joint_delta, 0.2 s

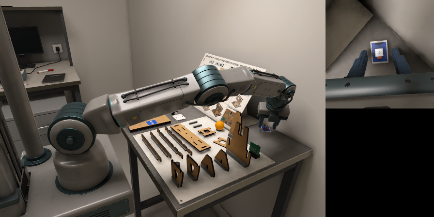R joints 16 72 33 40 -14 58 -51, 827 -6 894, 26 30 -92, 75 -67 0, 47. Torso joints 528. Base. Camera 63 -554 1370, 38 82 -43, 90 -43 -1

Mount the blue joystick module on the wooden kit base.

R490519498481499497498500 B500500500
